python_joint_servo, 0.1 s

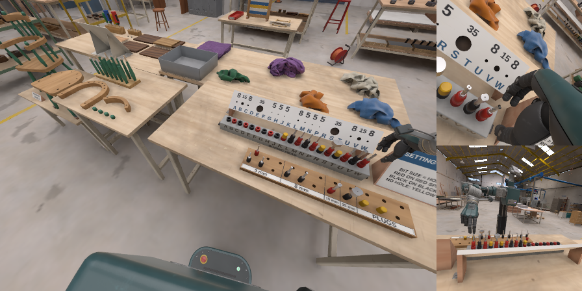R joints 83 81 -90 88 71 -49 29, 558 -501 160, 1 -2 -100, 97 -25 2, 37, tips 15 21 124, 23 73 126, 6 73 125, -10 41 63, -22 40 57. Torso joints 741. Base. Camera 127 10 615, 59 14 -79, 22 -98 0
arm.servo_j([1.457, 1.422, -1.572, 1.539, 1.239, -0.854, 0.500])
arm.gripper.move(0.037)
arm.move_thumb(0.015, 0.021, 0.124)
arm.move_index(0.023, 0.073, 0.126)
arm.move_middle(0.006, 0.073, 0.125)
arm.move_ring(-0.010, 0.041, 0.063)
arm.move_little(-0.022, 0.040, 0.057)
torso.move(0.741)
base.move(0.000, 0.000, 0.000)

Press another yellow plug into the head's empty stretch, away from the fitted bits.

arm.servo_j([1.440, 1.548, -1.561, 1.654, 1.248, -0.848, 0.487])
arm.gripper.move(0.038)
arm.move_thumb(0.015, 0.021, 0.125)
arm.move_ring(-0.010, 0.040, 0.064)
arm.move_little(-0.022, 0.040, 0.058)
